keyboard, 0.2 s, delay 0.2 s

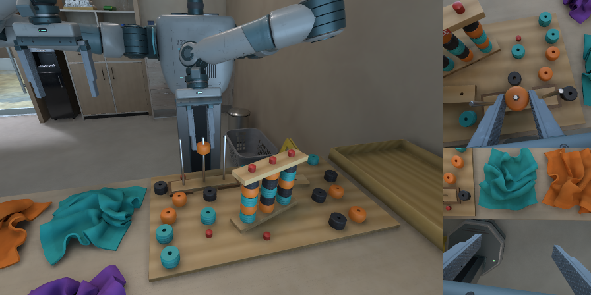R -413 183 628, 0 100 0, -99 0 -11, 128. L -50 335 617, 10 91 -39, -97 0 -24, 42. Base. Camera 495, 1 48 87, 100 -2 0

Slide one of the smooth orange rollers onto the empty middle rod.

L> f32 w1 x10
